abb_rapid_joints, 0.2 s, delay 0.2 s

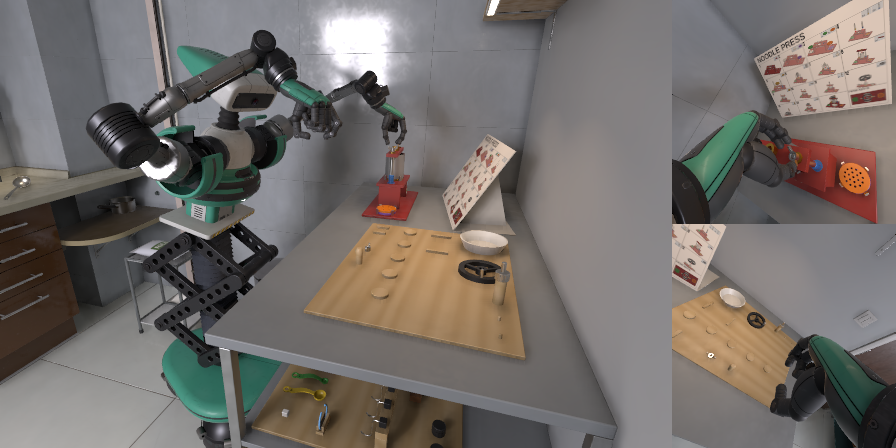R joints 151 66 -95 114 -86 91 -132, 471 -235 327, 6 0 -100, 100 1 6, 17, tips 17 24 106, 17 70 108, 6 43 74, -10 40 66, -21 39 59. L joints 152 60 -114 103 80 -95 76, 546 322 259, 1 -1 -100, -76 -65 0, 27, tips 15 -26 124, 24 -68 125, 6 -68 125, -10 -40 66, -21 -39 59. Torso joints 161. Base. Camera 781 -1035 447, -29 89 -35, 95 31 0
T_ROB_R: MoveAbsJ [151.3,65.9,-94.5,114.2,-86.0,90.7,-132.3], vmax, fine, tool0;
T_ROB_R: g_MoveTo 17.0;
T_ROB_R: Set_thumb [16.7,24.4,106.2];
T_ROB_R: Set_index [17.0,69.6,107.9];
T_ROB_R: Set_middle [5.9,43.3,74.1];
T_ROB_R: Set_ring [-9.5,39.9,65.7];
T_ROB_R: Set_little [-21.0,38.9,59.4];
T_ROB_L: MoveAbsJ [151.5,59.6,-113.8,103.3,79.9,-94.8,76.5], vmax, fine, tool0;
T_ROB_L: g_MoveTo 27.4;
T_ROB_L: Set_thumb [14.6,-25.7,124.3];
T_ROB_L: Set_index [23.6,-68.0,125.2];
T_ROB_L: Set_middle [6.5,-68.2,125.1];
T_ROB_L: Set_ring [-9.7,-39.9,65.6];
T_ROB_L: Set_little [-21.2,-38.9,58.9];
Set_torso [160.6];
Set_base [0.0,0.0,0.0];

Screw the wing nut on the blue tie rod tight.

T_ROB_R: MoveAbsJ [151.3,65.9,-94.5,114.2,-85.9,90.7,-132.4], vmax, fine, tool0;
T_ROB_R: g_MoveTo 17.2;
T_ROB_R: Set_thumb [16.6,24.4,106.1];
T_ROB_R: Set_index [17.0,68.8,107.8];
T_ROB_R: Set_middle [5.7,43.3,74.0];
T_ROB_R: Set_little [-20.8,38.8,59.4];
T_ROB_L: MoveAbsJ [148.8,40.3,-120.7,84.5,89.9,-115.5,118.0], vmax, fine, tool0;
T_ROB_L: g_MoveTo 27.1;
T_ROB_L: Set_thumb [14.8,-25.7,124.1];
T_ROB_L: Set_index [23.6,-68.4,125.5];
T_ROB_L: Set_middle [6.4,-67.6,125.2];
T_ROB_L: Set_ring [-10.4,-40.1,64.9];
T_ROB_L: Set_little [-21.1,-39.0,58.8];
